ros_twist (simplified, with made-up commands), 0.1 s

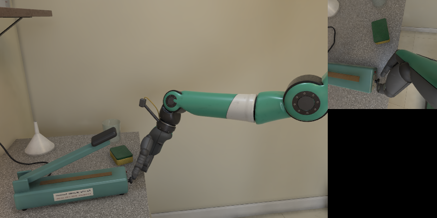R 768 -371 47, 52 62 -59, 2 -70 -72, 13, tips 21 34 153, 23 81 154, 9 55 85. Camera 782 375 530, -13 -93 -34, -99 14 0

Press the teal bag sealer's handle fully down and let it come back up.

twist: {linear: {x: -0.042, y: -0.001, z: 0.056}, angular: {x: -0.57, y: -0.13, z: -0.01}}
gripper: {position: 0.014}
thumb: {thumb_x: 0.000, thumb_y: 0.000, thumb_z: 0.000}
index: {index_x: 0.003, index_y: 0.008, index_z: 0.010}
middle: {middle_x: 0.000, middle_y: 0.000, middle_z: 0.000}
